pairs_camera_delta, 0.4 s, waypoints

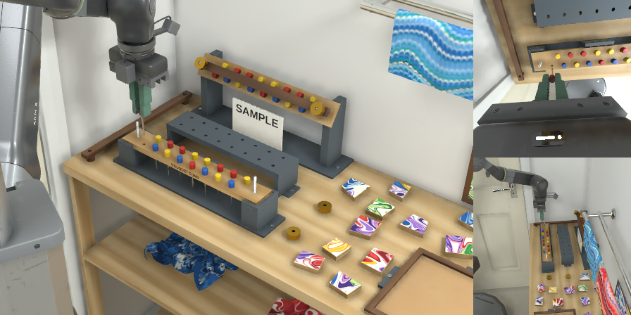R -184 -96 1528, -1 82 57, 78 36 -51, 11. Camera 944, 1 -82 -57

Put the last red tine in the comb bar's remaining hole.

position x=-1 y=+13 z=+8 rotation rx=+0.0 ry=+0.0 rz=-0.1 grip=-11
